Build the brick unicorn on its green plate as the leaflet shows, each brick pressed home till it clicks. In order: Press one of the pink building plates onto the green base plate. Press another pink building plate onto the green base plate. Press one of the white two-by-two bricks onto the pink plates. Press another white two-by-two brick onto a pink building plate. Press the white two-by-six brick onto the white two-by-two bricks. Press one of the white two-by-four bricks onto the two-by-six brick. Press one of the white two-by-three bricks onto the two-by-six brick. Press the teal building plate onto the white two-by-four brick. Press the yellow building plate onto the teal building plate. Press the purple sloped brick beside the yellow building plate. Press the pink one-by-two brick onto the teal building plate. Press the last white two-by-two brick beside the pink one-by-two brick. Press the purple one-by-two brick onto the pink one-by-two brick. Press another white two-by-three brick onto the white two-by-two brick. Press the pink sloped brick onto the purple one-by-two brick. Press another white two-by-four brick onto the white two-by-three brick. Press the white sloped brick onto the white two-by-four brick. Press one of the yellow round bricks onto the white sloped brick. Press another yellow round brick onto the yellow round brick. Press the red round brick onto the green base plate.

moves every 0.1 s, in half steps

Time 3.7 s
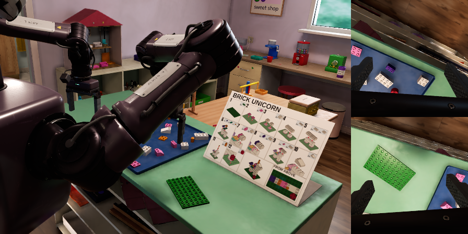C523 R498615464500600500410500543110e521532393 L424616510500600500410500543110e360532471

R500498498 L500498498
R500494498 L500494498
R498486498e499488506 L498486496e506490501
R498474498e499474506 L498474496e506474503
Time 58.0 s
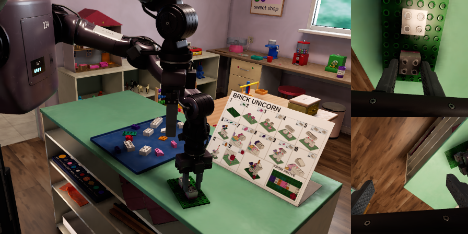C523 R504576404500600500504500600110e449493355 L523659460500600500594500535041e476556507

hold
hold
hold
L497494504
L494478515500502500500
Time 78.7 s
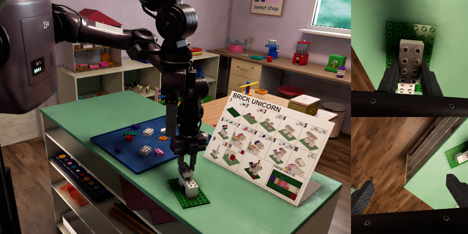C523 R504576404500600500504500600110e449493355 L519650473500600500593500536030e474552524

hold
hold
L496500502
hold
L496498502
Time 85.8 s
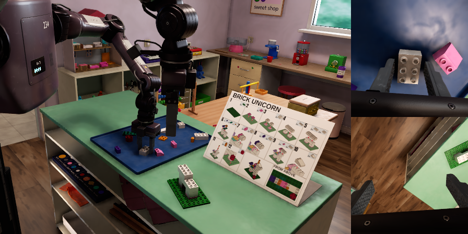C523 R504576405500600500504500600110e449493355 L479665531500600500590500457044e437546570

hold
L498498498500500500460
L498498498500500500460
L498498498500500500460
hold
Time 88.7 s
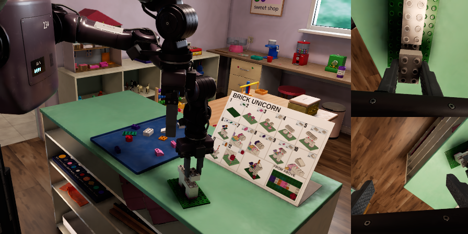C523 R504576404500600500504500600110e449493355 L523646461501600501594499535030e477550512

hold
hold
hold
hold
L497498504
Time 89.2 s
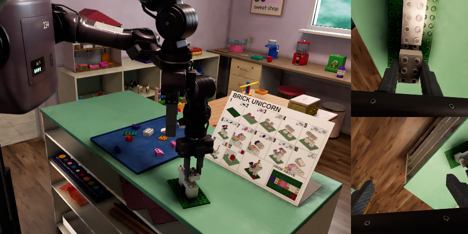C523 R504576404500600500504500600110e449493355 L523646461501600500594499535030e477550512

hold
hold
hold
hold
L498506500
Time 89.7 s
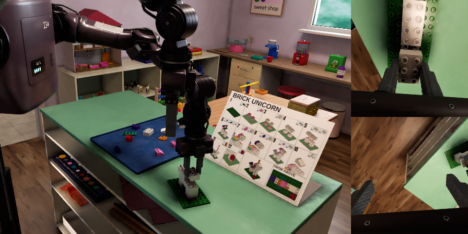C523 R504576404500600500504500600110e449493355 L523646461501600500594499535030e477550513

L498512500
L496520502
L495522505
L495518505
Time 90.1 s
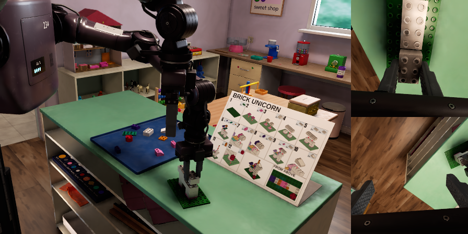C523 R504576404500600500504500600110e449493355 L523649461501600501594499535030e476552512

L497510506
L497504504
L496500502
hold
hold
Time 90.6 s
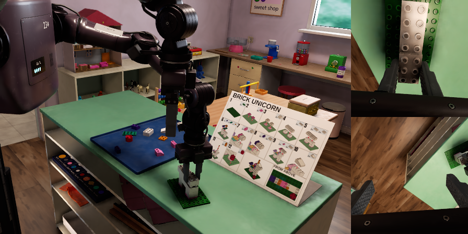C523 R504576404500600500504500600110e449493355 L523651462501600500594499535030e476553512

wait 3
L496504500500498502500
L496512500
L496518502500500500500
L496524502
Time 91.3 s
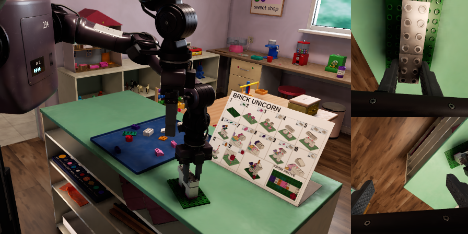C523 R504576404500600500504500600110e449493355 L523652462500600500593500535030e476554511

L496526502
L496520502
L496512502
L496502502
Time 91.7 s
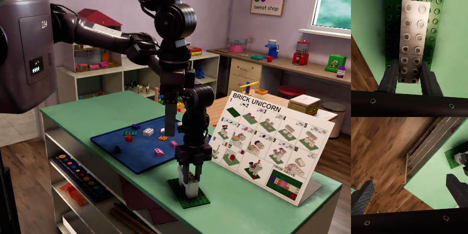C523 R504576404500600500504500600110e449493355 L523653462500600500594500535030e476554511

L496500502
hold
hold
hold
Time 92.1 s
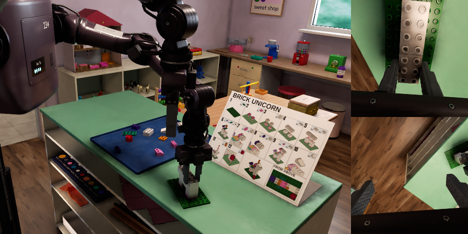C523 R504576404500600500504500600110e449493355 L523653462500600500593500535030e476554512

L496500502500500500510
L496500502500500500508
hold
hold
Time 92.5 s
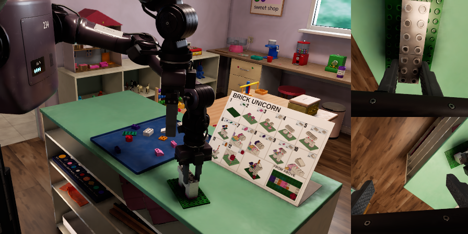C523 R504576404500600500504500600110e449493355 L523653462500600500593500536037e476554512

hold
hold
L498494502
L497472504500498500500
L491450511500494500500
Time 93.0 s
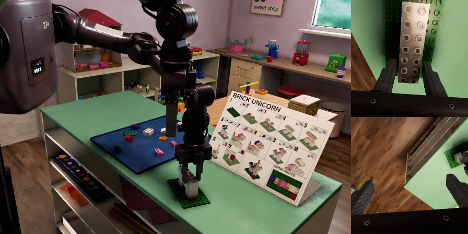C523 R504576404500600500504500600110e449493355 L523651462500600500593500536038e476553513

L473452540500484500500
L455466574500476500500e483482589
L447482591500474500500
L443496594500474500500
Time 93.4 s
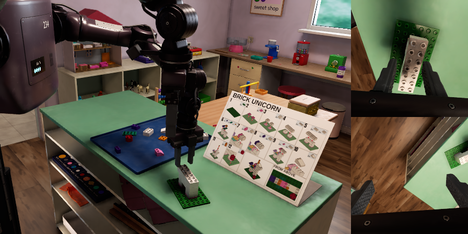C523 R504576404500600500504500600110e449493355 L515643475501600500587499550038e472549531

L443504594500474500500
L443506592500474500500
L445506590500474502500
L445508590500474502500
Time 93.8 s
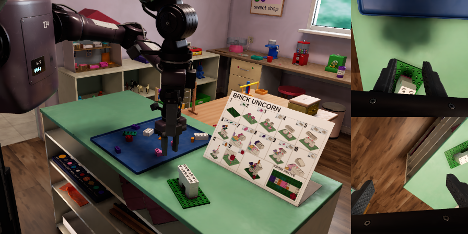C523 R504576405500600500504500600110e449493355 L502644496500600500575499566038e460550551

L445508590500476500500e438488568
L443508592500476500500
L445508592500474500500
L445508592500474500500
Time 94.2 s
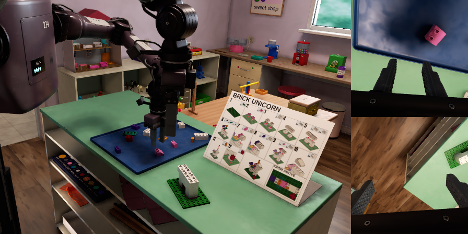C523 R504576405500600500504500600110e449493355 L490646516500600500561500580038e444547566

L445508590500474500500
L445508590500474500500
L445506590500474500500
L445506590500474500500
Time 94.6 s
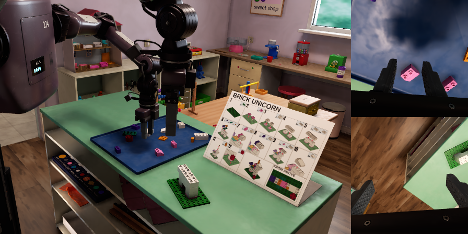C523 R504576405500600500504500600110e449493355 L478648536500600500543500590038e425544575

L445508590500474500500
L444510588500474500500
L445510590500474500500
L446512587500474500500
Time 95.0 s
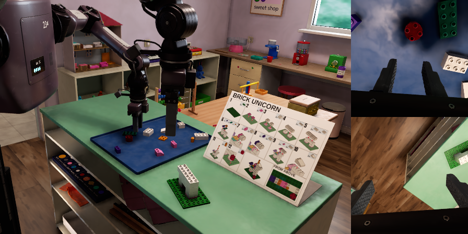C523 R504576405500600500504500600110e449493355 L468650554500600500527500596038e409538578

L450516583500474500500
L455520572500474500500
L466524551500474500500
L480524531502476500500
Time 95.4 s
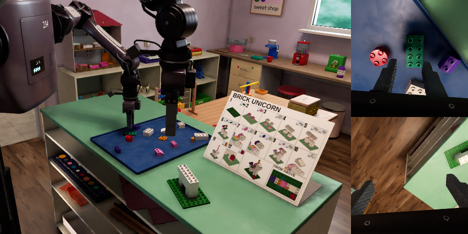C523 R504576405500600500504500600110e449493355 L457655572500600499505501600038e402535578

L492514513502486500500
hold
hold
L496498499500500500500
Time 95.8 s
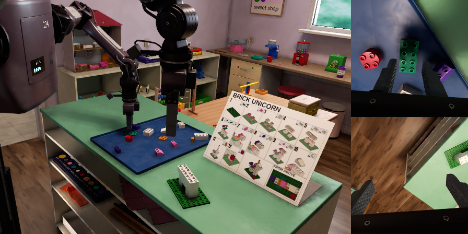C523 R504576405500600500504500600110e449493355 L456658574500600500498500600038e402535578

L496498499
L498502498
L498514496
L497528494
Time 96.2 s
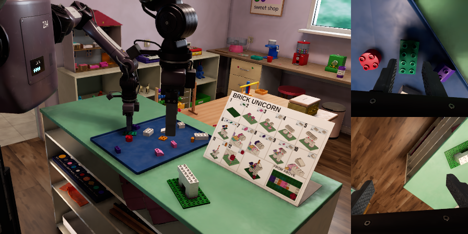C523 R504576405500600500504500600110e449493355 L456659574500600500498500600038e403536578

L497530494
L498524498
L498514498
hold
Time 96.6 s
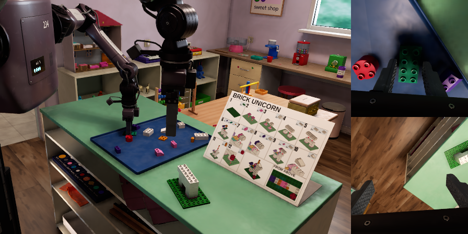C523 R504576405500600500504500600110e449493355 L456665573500600500498500600038e407538578

hold
hold
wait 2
L500498496
hold
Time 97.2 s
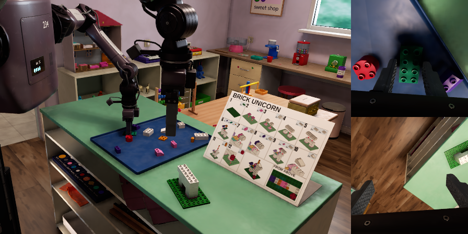C523 R504576405500600500504500600110e449493355 L456665573500600500498500600038e407538578

hold
hold
L498498498500500500462
hold
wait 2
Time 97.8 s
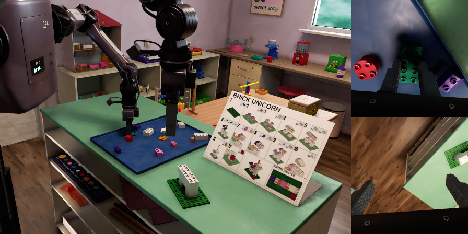C523 R504576405500600500504500600110e449493355 L456665573500600500498500600025e407538578

hold
hold
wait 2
L498470498
L503446492
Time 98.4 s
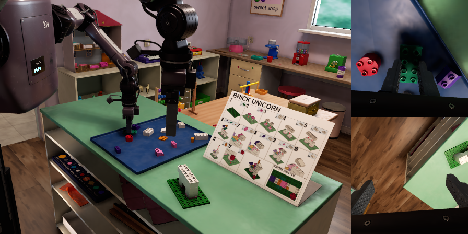C523 R504576405500600500504500600110e449493355 L456663573500600500498500600024e405537578

L519448461500496500500
L539462427500492500500
L553470411500492500500
L555476408500492502500
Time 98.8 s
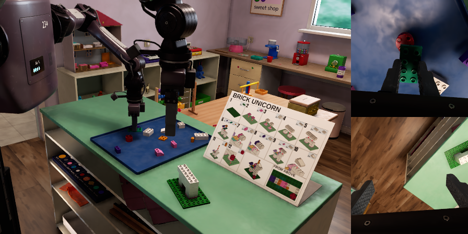C523 R504576405500600500504500600110e449493355 L465653558500600500493500600024e408538578

L555480408500492500500
L553480409500492500500e573520489
L549480407500492500500
L553480409500492500500
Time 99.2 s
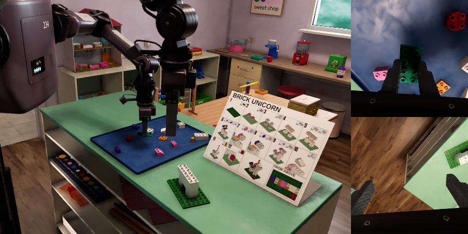C523 R504576405500600500504500600110e449493355 L476649541500600500488500599024e422542576

L551486407500492500500
L555488407500492500500
L553490407500492500500
L553490407500492500500
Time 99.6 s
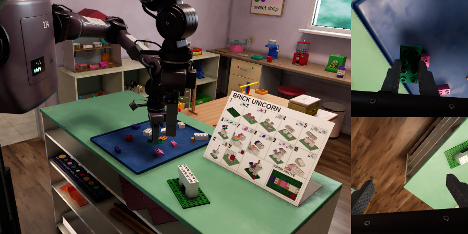C523 R504576405500600500504500600110e449493355 L490647518500600500481500598024e441547568

L553492409500492500500
L553492407500492498500e578514432
L553494407500492498500e573510426
L553496409500492500500e571508419
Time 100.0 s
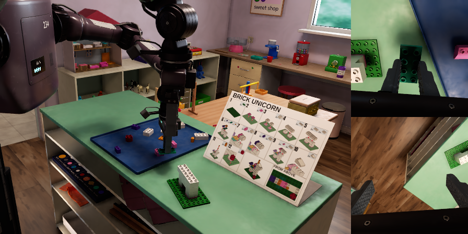C523 R504576405500600500504500600110e449493355 L503646498500600500475500597024e457550554

L553498409500492500500
L553498409500492498500
L550498413500492498500
L543498422500492500500
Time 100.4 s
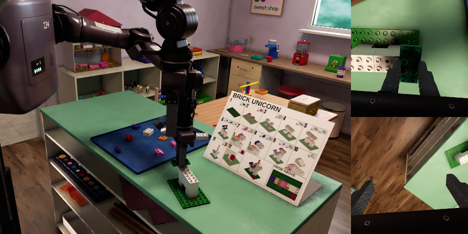C523 R504576404500600500504500600110e449493355 L515646479500600500469500595024e470553535

L533498439500492500500
L523498459500492498500
L510498481
hold
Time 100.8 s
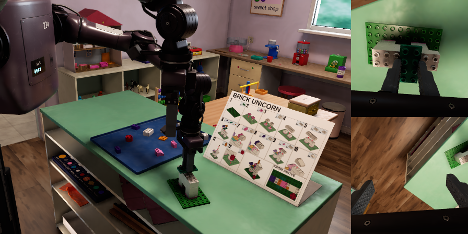C523 R504576404500600500504500600110e449493355 L519646471500600500464500593024e474554524

hold
hold
hold
hold
L498500502
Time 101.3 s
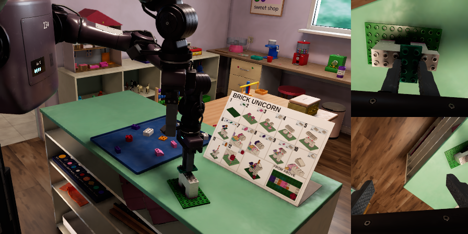C523 R504576404500600500504500600110e449493355 L519646471500600500465500593024e474554524

hold
hold
hold
L496502500
L496504500
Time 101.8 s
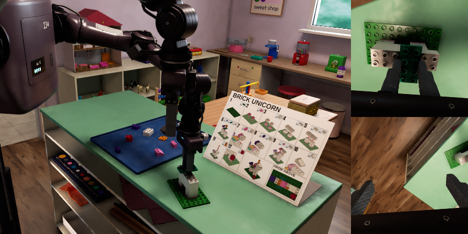C523 R504576404500600500504500600110e449493355 L519646471500600500465500593024e473554524

hold
L496500500
L496500500
hold
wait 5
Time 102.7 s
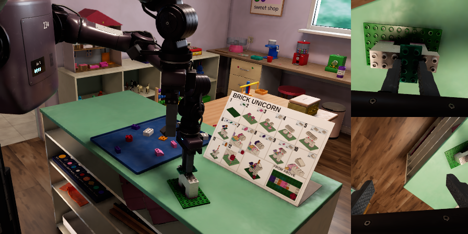C523 R504576404500600500504500600110e449493355 L519647471500600500465500594024e473554524

L498506500
L498512500
L498516500
L498522500
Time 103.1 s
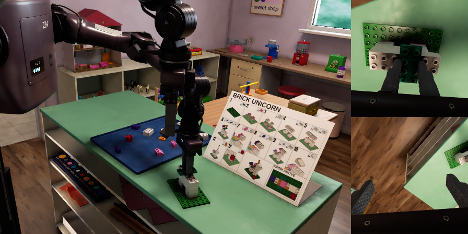C523 R504576404500600500504500600110e449493355 L519648471500600500464500593024e473555524

L498520500
hold
L498510500
L496504500
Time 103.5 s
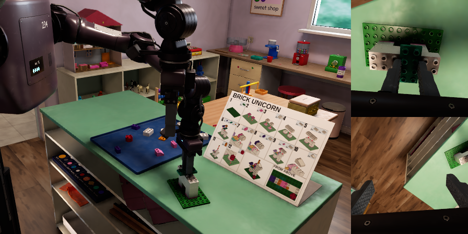C523 R504576404500600500504500600110e449493355 L519648471500600500465500593024e473555523

L496502500
hold
hold
L496500500500500500513
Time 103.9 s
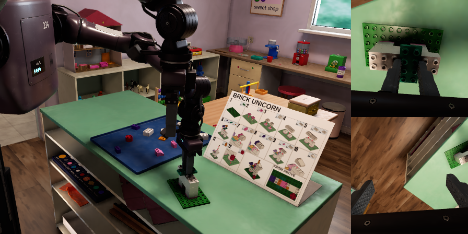C523 R504576404500600500504500600110e449493355 L519648471500600500465500594024e473555524

L496498500
hold
L498496500
hold
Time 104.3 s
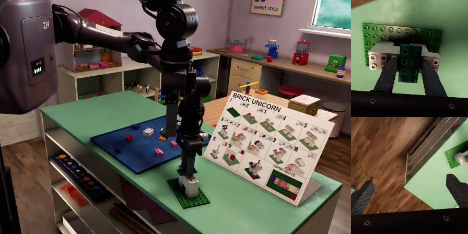C523 R504576404500600500504500600110e449493355 L519648471500600500465500594037e473555524

hold
hold
L496496502
L494480513500506500500
L492468529500514500500e496474529
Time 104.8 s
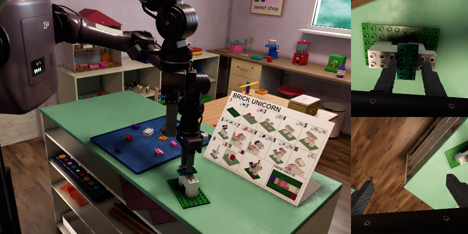C523 R504576404500600500504500600110e449493355 L519646472500600500466500594037e473554525

L483472561500518500500
L475484590500522500500
L471496604500524500500
L473504606500524500500
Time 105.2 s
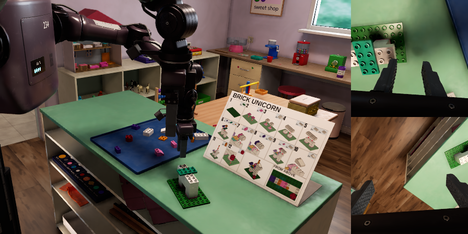C523 R504576405500600500504500600110e449493355 L514643492500600500484500599037e467550541

L472510602500522500500
L472512602500522500500
L474512600500524500500e456486554
L472512602500524500500
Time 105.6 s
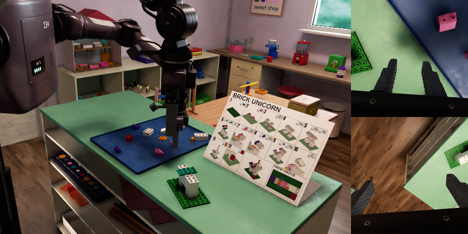C523 R504576405500600500504500600110e449493355 L509645512500600500500500600037e456548556

L472510600500522500500
L472512602500522500500
L474512600500524500500
L474512600502524500500
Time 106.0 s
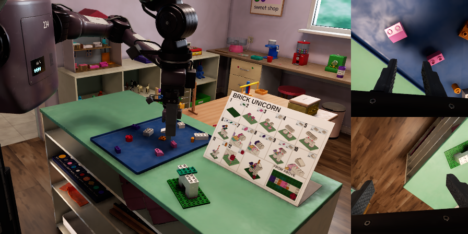C523 R504576405500600500504500600110e449493355 L503648535500600499517501599037e444546566

L472514600502524500500
L472518598500524500500
L475522590500522500500e477494513
L477524577500522500500
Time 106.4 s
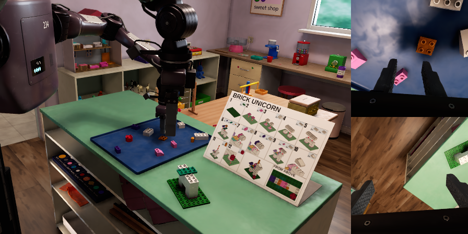C523 R504576405500600500504500600110e449493355 L497653558500600499536501593037e435544571

L485524556502524500500
L490524533502522500500
L496514513500514500500
hold
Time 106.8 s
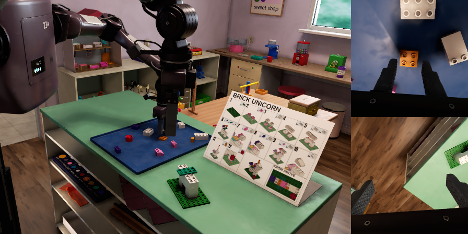C523 R504576405500600500504500600110e449493355 L495658565500600500548500588037e434545571

L498498498
hold
L498500498
L498512496
L499526494
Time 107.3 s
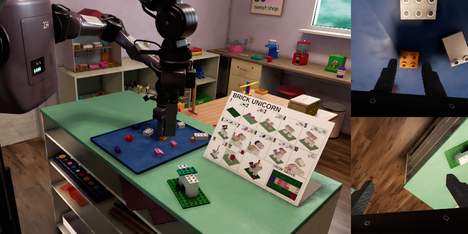C523 R504576405500600500504500600110e449493355 L495660565500600500548500588037e435546571

L500530496
L498526496
L496514499
L498502498
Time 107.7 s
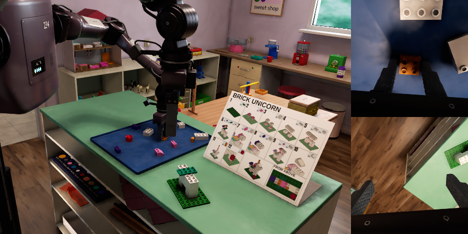C523 R504576405500600500504500600110e449493355 L495665565500600500548501588037e437548570

hold
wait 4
L498496496
hold
hold
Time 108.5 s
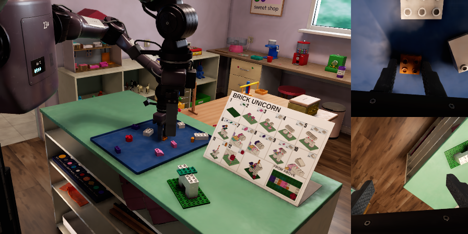C523 R504576405500600500504500600110e449493355 L495664564500600500548500588037e437548570

hold
L498498498500500500463
hold
hold
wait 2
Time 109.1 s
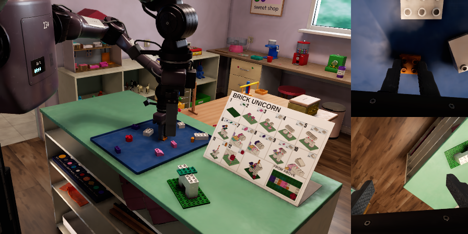C523 R504576405500600500504500600110e449493355 L496664564500600500548501588025e437548570

hold
hold
hold
L498470498
L501446490502502498500
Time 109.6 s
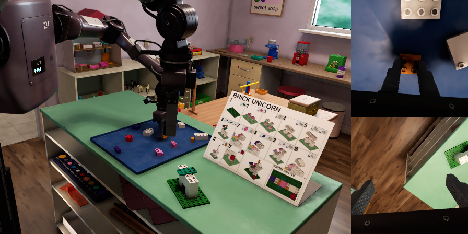C523 R504576405500600500504500600110e449493355 L496661564500600500548500588024e436547570

L509444457500508498500
L514456422500516500500
L522464401500520502500e544492478
L525470394500522502500
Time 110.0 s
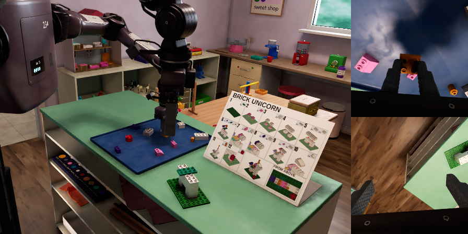C523 R504576405500600500504500600110e449493355 L499652550500600500557500582024e438544570

L525474394500522500500
L521478397500520500500
L522478399500520500500
L521480397500520500500
